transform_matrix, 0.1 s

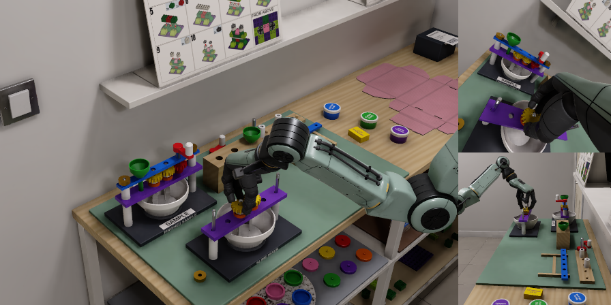R 587 205 143, 1 2 -100, 84 -54 0, 30, tips 19 30 149, 31 78 150, 8 78 150, -13 51 67. Base. Camera 115 1134 1000, 39 -72 -57, -87 -49 3
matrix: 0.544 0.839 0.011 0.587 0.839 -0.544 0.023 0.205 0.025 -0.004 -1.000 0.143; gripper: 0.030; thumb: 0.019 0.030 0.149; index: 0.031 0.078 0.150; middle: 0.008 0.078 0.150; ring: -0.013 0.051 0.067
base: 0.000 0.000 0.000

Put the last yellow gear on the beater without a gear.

matrix: 0.544 0.839 0.010 0.587 0.838 -0.544 0.023 0.205 0.025 -0.004 -1.000 0.143; gripper: 0.031; thumb: 0.019 0.029 0.149; index: 0.031 0.079 0.150; middle: 0.008 0.079 0.150
